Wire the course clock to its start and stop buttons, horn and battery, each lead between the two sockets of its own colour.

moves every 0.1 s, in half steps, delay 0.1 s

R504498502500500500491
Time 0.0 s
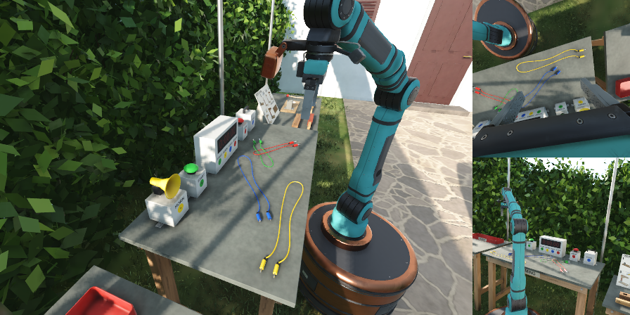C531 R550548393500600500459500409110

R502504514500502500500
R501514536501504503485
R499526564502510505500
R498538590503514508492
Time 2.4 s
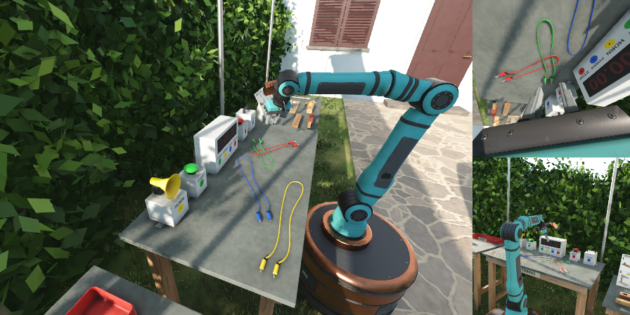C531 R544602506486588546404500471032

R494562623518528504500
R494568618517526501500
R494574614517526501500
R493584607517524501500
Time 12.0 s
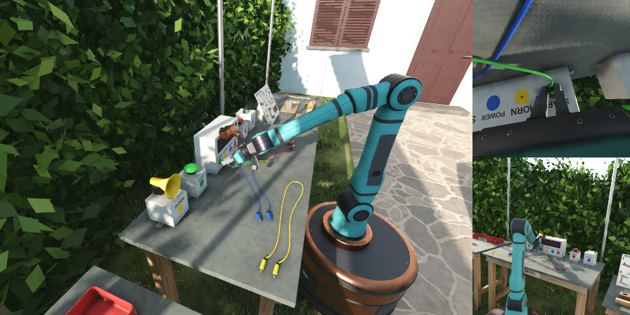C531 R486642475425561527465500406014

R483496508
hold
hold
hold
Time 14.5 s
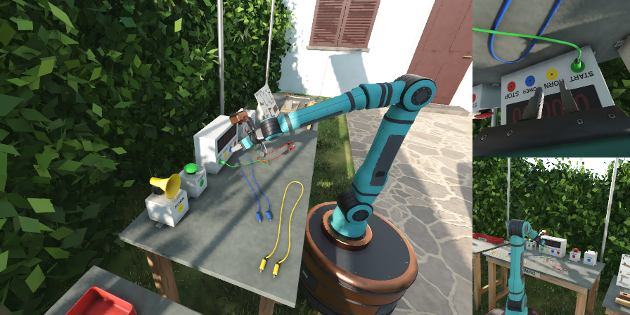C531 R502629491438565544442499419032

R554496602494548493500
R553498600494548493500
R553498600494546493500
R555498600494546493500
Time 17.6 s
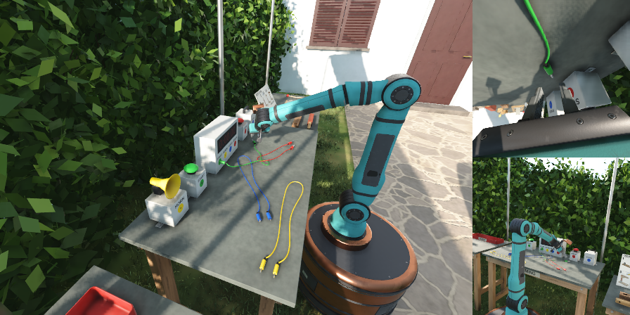C531 R531642549486571569402500481032

R499548497518488504500
R501542498
R501532498504496502500
R503516499
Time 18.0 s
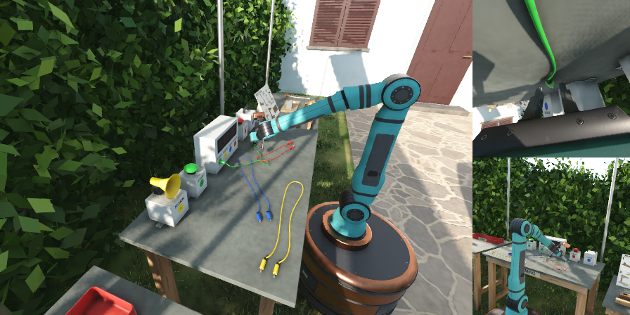C531 R530651549480563575403500474032

hold
hold
hold
R500498500500500500468
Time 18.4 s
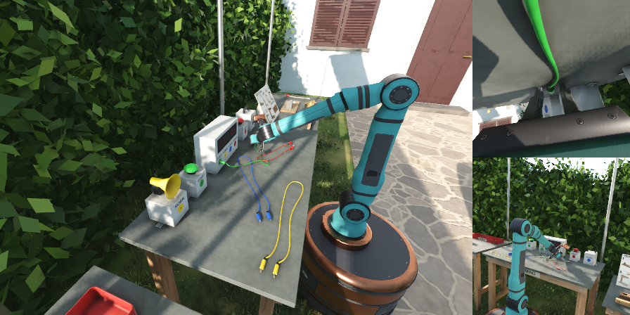C531 R531652549480563575404500474032

hold
hold
hold
R503494499
R506480492
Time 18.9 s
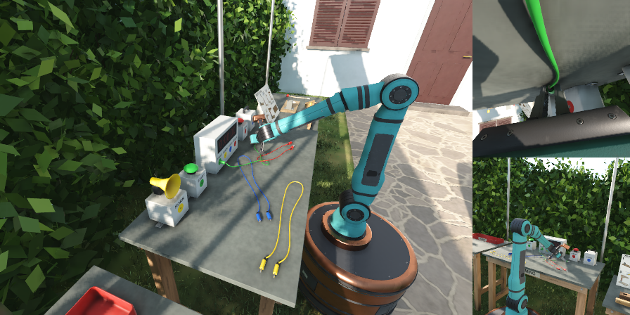C531 R530652549480563575404500474014

R509460485
R514436474500498500500
R517420464500494500500
R511412443500488500500
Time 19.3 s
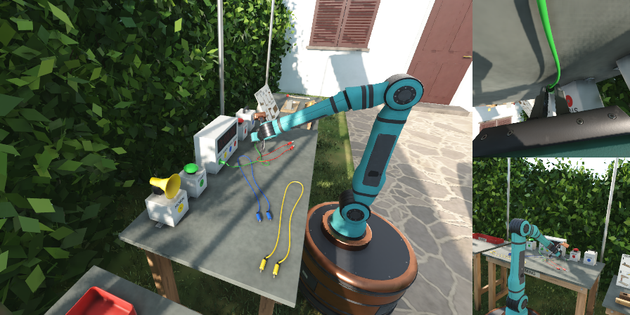C531 R532645546479563575404500473014

R502414419499482502500
R486436397499478502500
R474462380500476500500
R462486372500474500500
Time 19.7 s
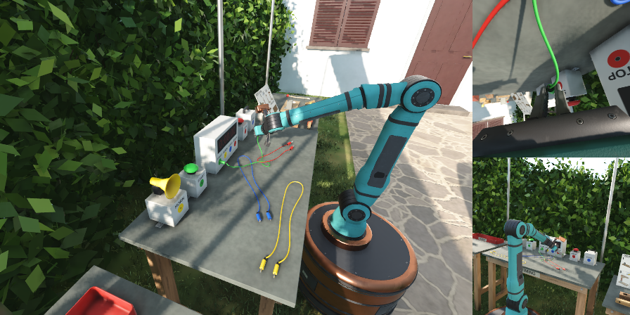C531 R532632532471563572407500463014

R456498367500474500500
R454504366497472501500
R454504366498470499500
R454504366498470499500
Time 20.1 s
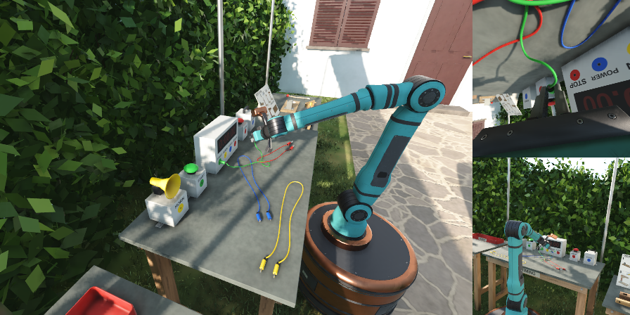C531 R524631509460562567414500449014

R454504366497468501500
R452504365497468501500
R454504366497468501500
R452504365500468500500
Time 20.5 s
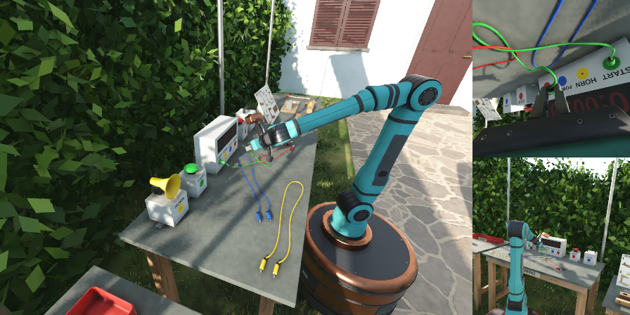C531 R516631486449563559425500434014

R452504365500468500500
R452504365499468502500
R452504365497470501500
R454504366497470501500
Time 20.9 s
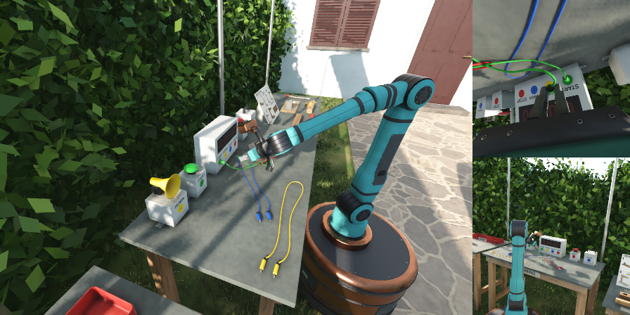C531 R507632462439562548439501421014

R454502366498472499500
R449504366498472499500
R447508372499474502500
R437518389499476502500
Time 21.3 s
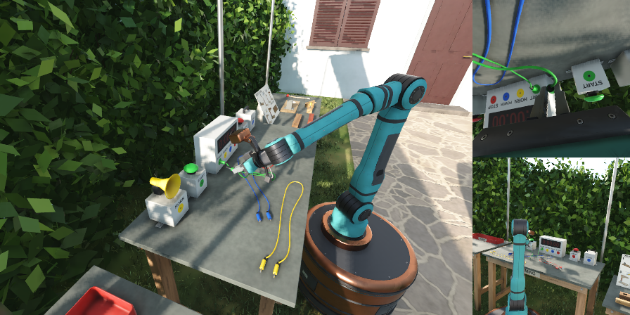C531 R499633439432563537452500412014

R429530416499480502500
R425536457498484499500
R431538492498488499500
R446526512
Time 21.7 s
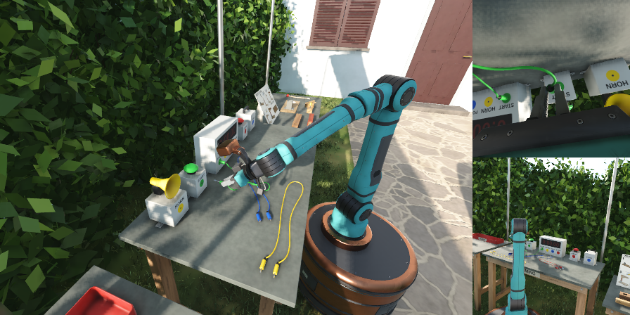C531 R486638426428563529463500407014

R458516516
R469506514
R475500511
R480498510
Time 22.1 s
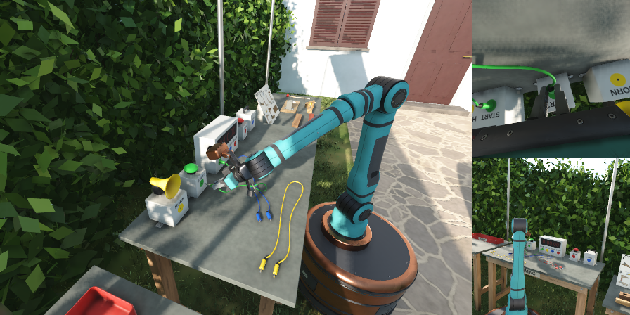C531 R478642428428563527465500406014

R483496508
R490496507
hold
hold
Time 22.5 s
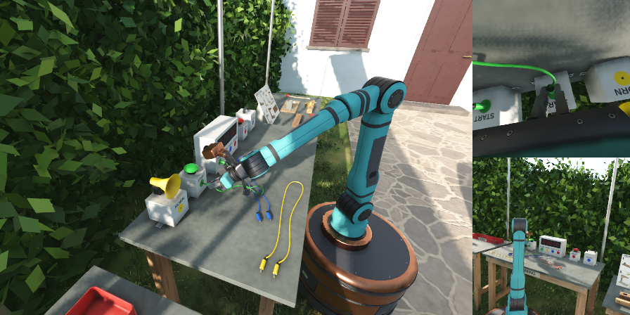C531 R475642429428563527465500406014

hold
R494496504
R486496507
R480498510
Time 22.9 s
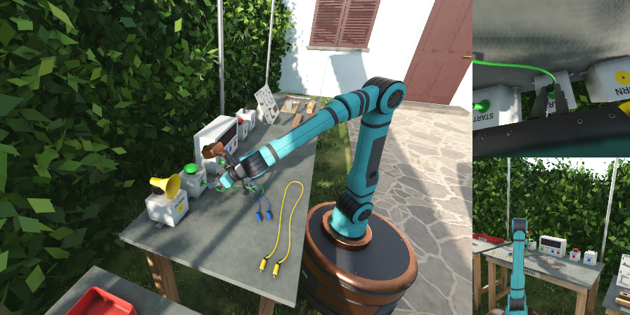C531 R474641430428563527465500406014

R478498510501500503500
R475498511
R475498511
R470498513
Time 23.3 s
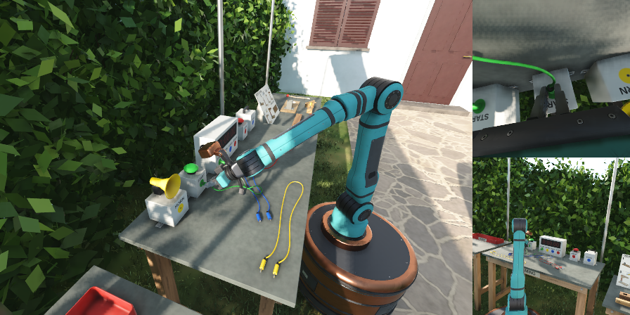C531 R471641431428563527465500406014

R470498513
R478498510
hold
hold
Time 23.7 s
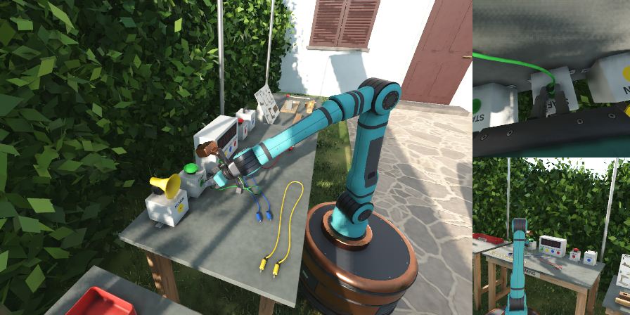C531 R470642432428564527465500406014

R491496505
R497496503
R502496501
R506496501
